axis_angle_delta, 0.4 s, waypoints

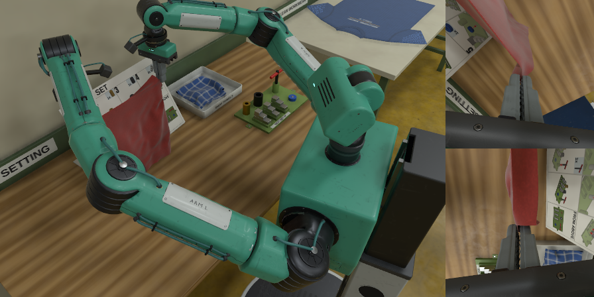R 647 -142 357, 0 0 -100, 100 -8 0, 3. L 721 134 361, 1 0 -100, -51 86 0, 2. Base. Camera 27 687 1023, 32 -65 -69, -90 -44 -1

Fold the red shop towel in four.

right position: 0.0 0.0 0.0; rotation: -0.81 0.36 0.47 0.1; gripper: 0.6
left position: 0.0 0.0 0.0; rotation: 0.01 0.38 0.92 0.6; gripper: 0.5
base: 0.0 0.1 0.0
